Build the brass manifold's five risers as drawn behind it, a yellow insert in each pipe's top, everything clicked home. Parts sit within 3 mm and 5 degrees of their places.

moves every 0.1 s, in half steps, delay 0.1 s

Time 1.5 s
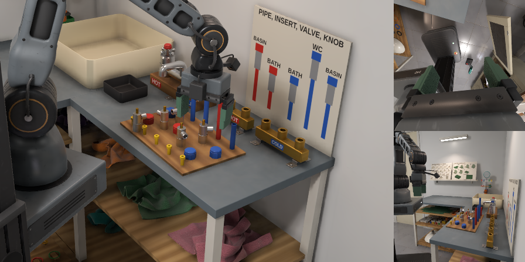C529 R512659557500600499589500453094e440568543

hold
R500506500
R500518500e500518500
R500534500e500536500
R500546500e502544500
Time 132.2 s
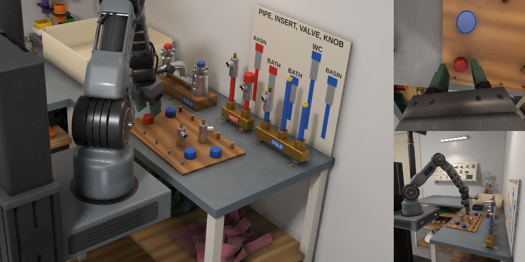C529 R476713671512598516580500440047e463603606

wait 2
R502512500
R502524498
R502530498
R500528500502500500474
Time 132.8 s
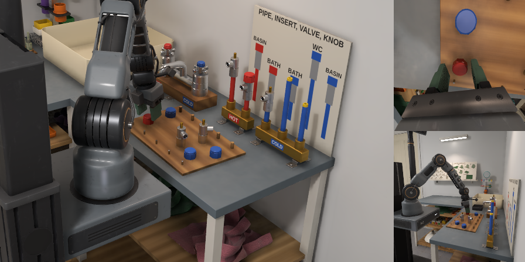C529 R476717671512598516580500440047e464604607

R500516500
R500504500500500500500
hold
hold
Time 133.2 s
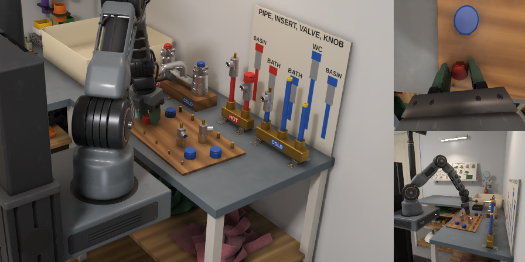C529 R476720671512598517580500440035e464606609

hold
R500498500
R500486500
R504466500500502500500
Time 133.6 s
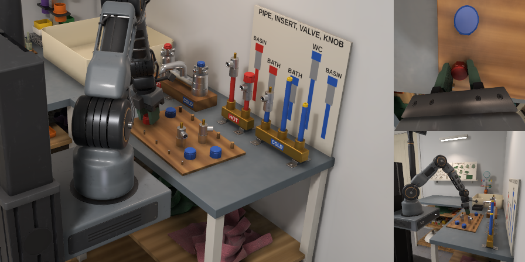C529 R476719671512598517580500440032e464606609

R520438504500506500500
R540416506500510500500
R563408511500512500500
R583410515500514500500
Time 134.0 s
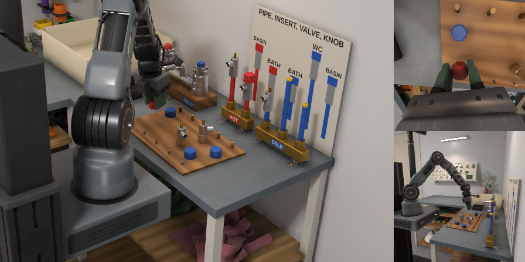C529 R482704672513598516576500436033e465600603

R594414519500518500500
R598418519500518500500
R598420519498516500500
R600420519500514498500
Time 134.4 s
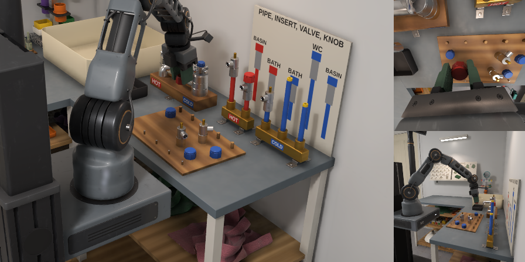C529 R503685676515598514568501426032e471598598

R600420519500512498500
R598422519500508500500
R591430518
R583442517
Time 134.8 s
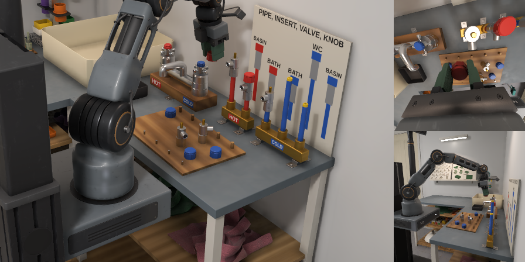C529 R525668680516598513562500421032e479601599

R569464514500500498500
R553488510
R530504505
R512512503
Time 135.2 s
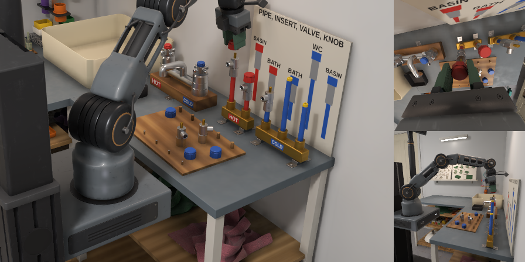C529 R539661682516598512562500421032e487609603

R502512502
R500508500
R500504500
hold
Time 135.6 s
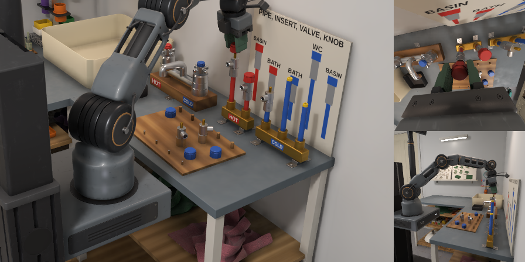C529 R539663683516598513562500421032e488610604

hold
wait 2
R498502500
R498504500
R500506500
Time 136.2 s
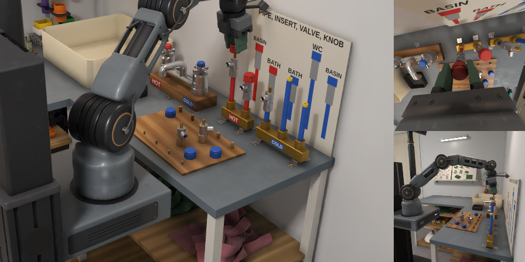C529 R539664683516598513562500421032e488610604

R500510500
R500516500
R500520500
R500522500
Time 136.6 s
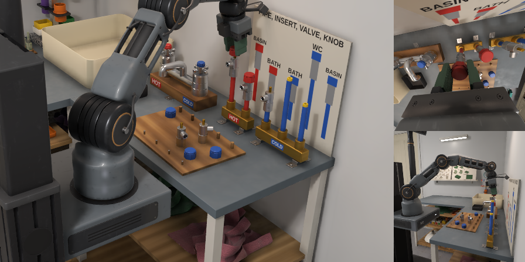C529 R539667683516598513562500421032e488610604

R500522500
R500530500
R502540500
R500522500
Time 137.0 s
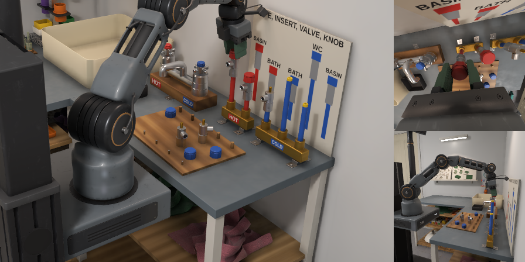C529 R539669683517597514562500421032e488610605

R498498500
R498492500
hold
R498492500
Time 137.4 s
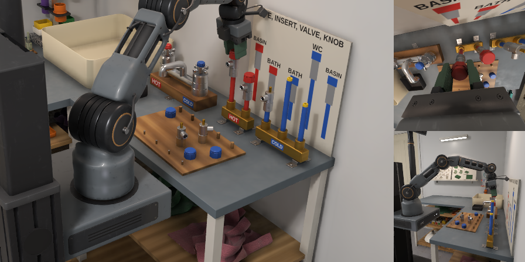C529 R539669683516598513562500421032e488610604

hold
hold
R498492500502500500512
R498494500
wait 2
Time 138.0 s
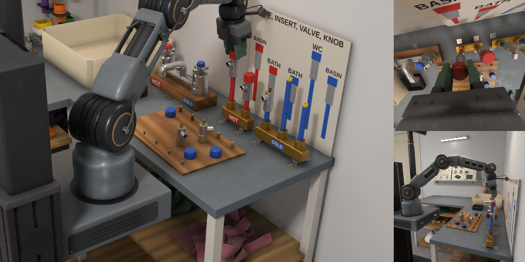C529 R539669683517598513562500421032e488610604

hold
R500504498
R502502498
R500496498
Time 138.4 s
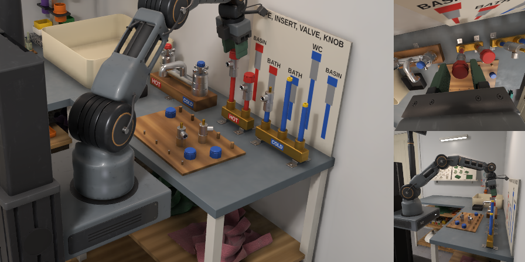C529 R539668683516598513562500421044e488610604

R498486498
R493472495498500502500
R472462479498496502500
R448464462498494504503
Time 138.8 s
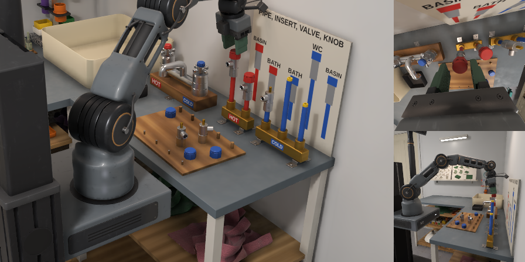C529 R537663681516598513563500422044e486607602

R425484449495492506500
R413518450493490505500
R411556470493490507500
R418584495493488507500
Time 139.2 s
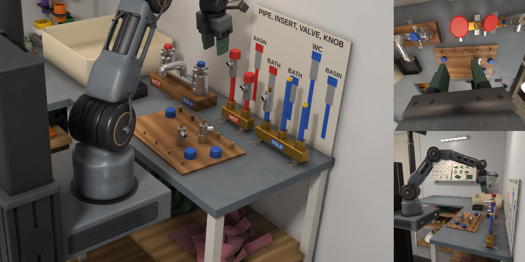C529 R521664672512599510567500426047e479597594

R430602516491488507500
R437606525491488509500
R440606529493488509500
R442606530493488507500
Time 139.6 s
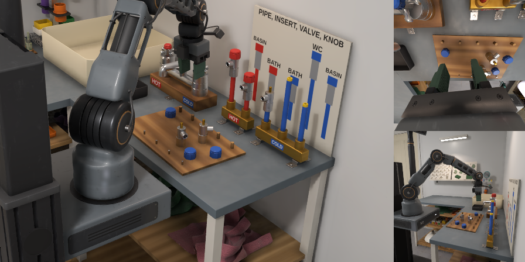C529 R506686675505600505574500433047e476600599

R447598526495490506500
R455586521496492504500
R466568516498494504500
R477554511498496502500
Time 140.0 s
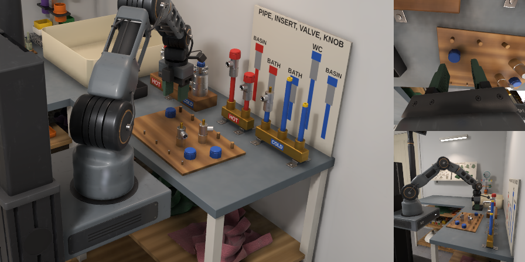C529 R495707681501600501579499438047e474611611

R487536507500496502500
R496520502
R500510500500500500500
R500506498
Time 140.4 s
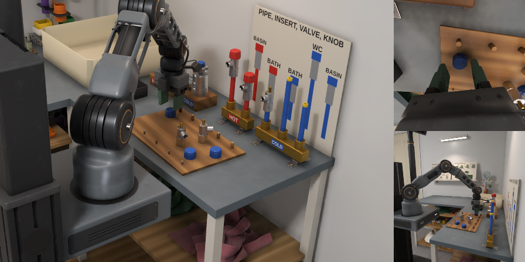C529 R492714682500600500580500440047e474616615

hold
R500500500
hold
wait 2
R500512500
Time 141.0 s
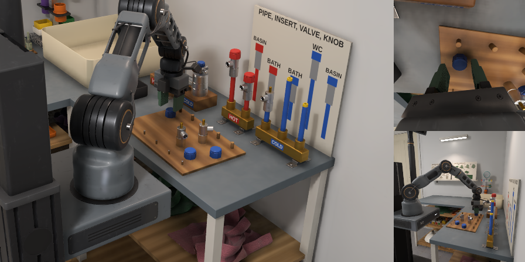C529 R492714682500600500580500440047e474616615

R500524500
R500528500
R500526500500500500474
R500516500
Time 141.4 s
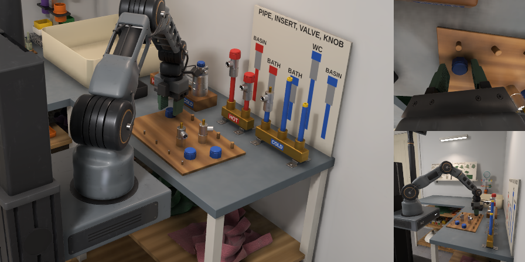C529 R492718682500600500580500440047e474618617

hold
hold
hold
hold
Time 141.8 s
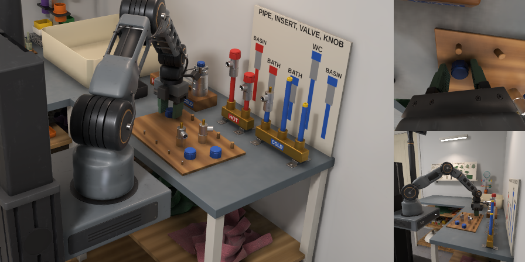C529 R492720682500600500580500440041e474619617

hold
hold
R500498498
R504486496
R511472491
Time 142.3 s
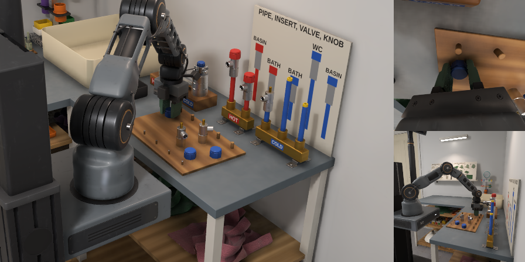C529 R492720682500600500580500440032e474619617

R529454473500504500500
R551440455500506500500
R569432441500508500500
R578432432500508500500
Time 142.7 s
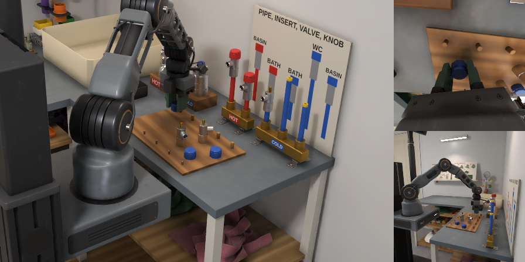C529 R498711676500600500578500438032e477612611

R581432429500508500500
R583430429498510500500
R583432429498512500500
R583432429498512500500
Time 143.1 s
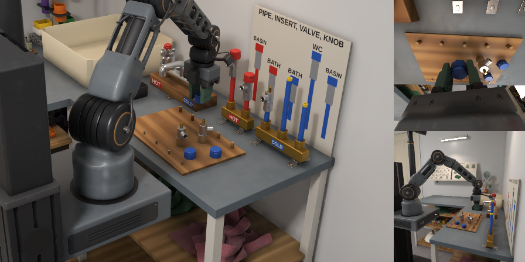C529 R516696661500600501574500433032e482601598

R584432431500510500500
R588434435500510500500
R596438451498510500500
R602448473498510498500
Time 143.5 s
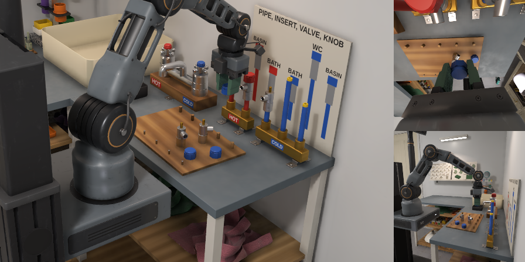C529 R535681646499600501568501427032e485596587

R596468507500508498500
R585488534500506500500
R567504544500504500500
R550514538500504498500
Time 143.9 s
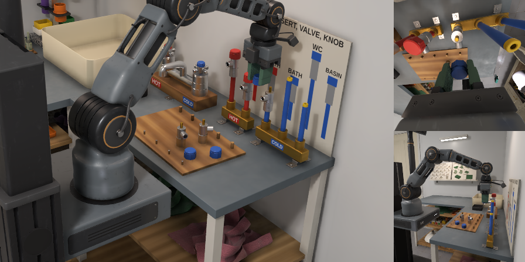C529 R555673646499600500563500422032e496603590

R528516523
R511514511
R502510504500500500500
R500508500
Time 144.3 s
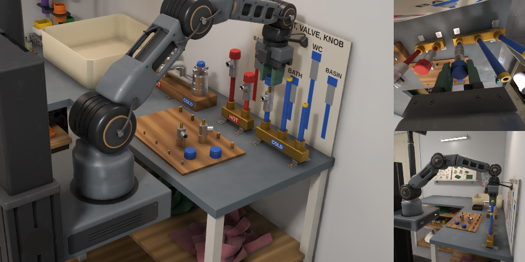C529 R562676651500600500562500421032e502611595

hold
hold
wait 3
R500502500
R500504500
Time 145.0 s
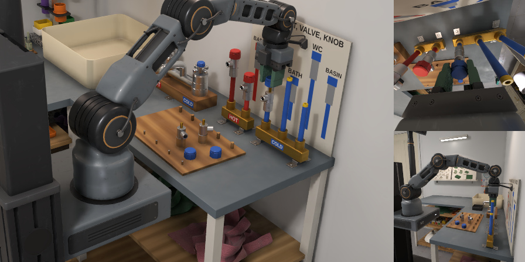C529 R562677651500600500562500421032e502612595

R500508500
R500510500
R498514500
R498518500
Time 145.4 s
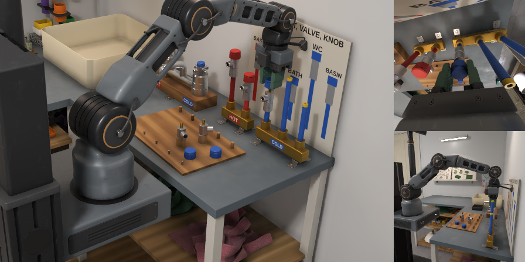C529 R563678651500600500562500421032e502612595

R500520500
R500522500
R500530500
R500538500
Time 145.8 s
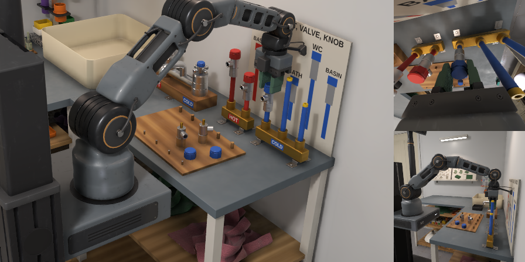C529 R562682651500600500562500421032e502613595

R500518500
R500496500
R500490500
hold
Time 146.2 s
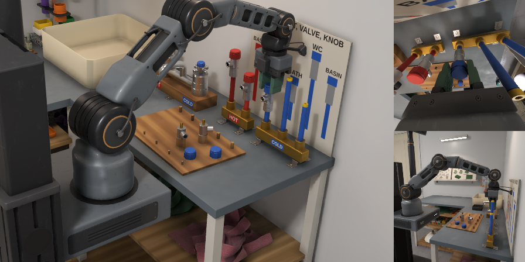C529 R563682651500600500562500421032e502613595

hold
R498490500500500500513
R498492500
hold
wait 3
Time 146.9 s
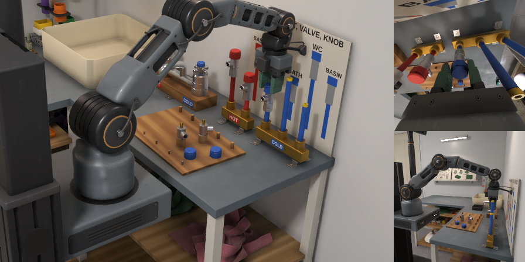C529 R562681652500600500562500421039e502612595

hold
R500498498
R500486498500494500500
R496474498500486500500
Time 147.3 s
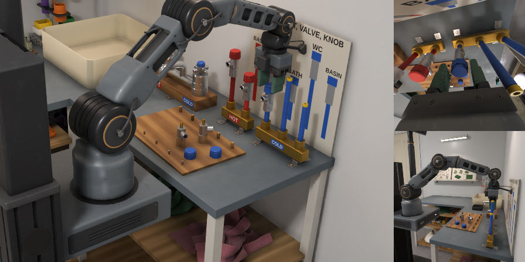C529 R562681651500600500562500421045e502612595

R481466486500466500500
R463464472500444500495
R452472462500432500500
R448488462500426500500
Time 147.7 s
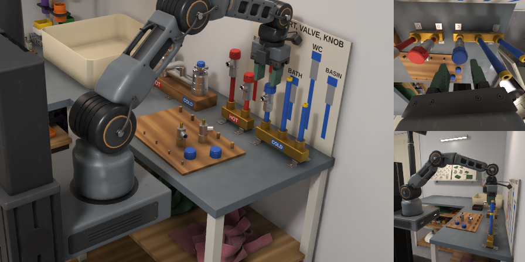C529 R557673647500600500584500445045e496603590

R448504466500424500500
R449512472500424500500
R450518480500424500500
R451524488500424500500
